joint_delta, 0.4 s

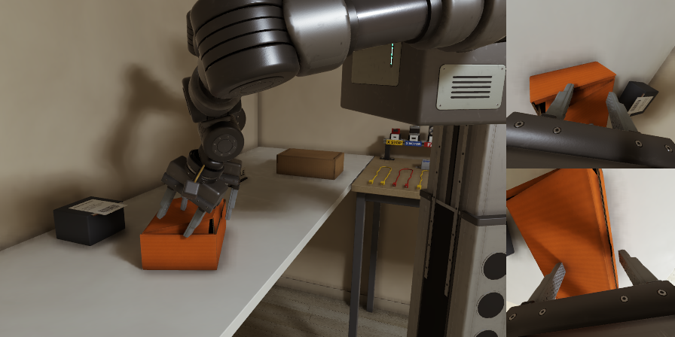R joints 92 4 -118 106 -67 -17 111, 470 -67 896, 22 -3 -98, -96 16 -22, 89. L joints 81 16 -105 105 -52 -36 52, 533 23 905, 42 -30 -86, 78 -36 51, 55. Torso joints 800. Base. Camera 493 782 1191, -14 -96 -23, -99 15 0

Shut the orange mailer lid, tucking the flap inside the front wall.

R484493481490519490496499 L495498496492505499491501 B500500500
